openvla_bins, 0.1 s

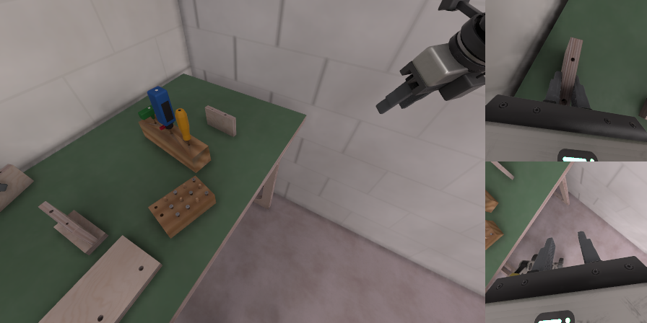R 291 -111 394, -13 30 95, 95 -25 21, 42. L -677 68 568, 12 18 98, 97 19 -15, 17. Base. Head 0 50. Camera 536, 0 -64 -77

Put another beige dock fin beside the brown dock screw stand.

128 128 128 128 128 128 98 128 128 128 128 128 128 0 128 128 128 128 128
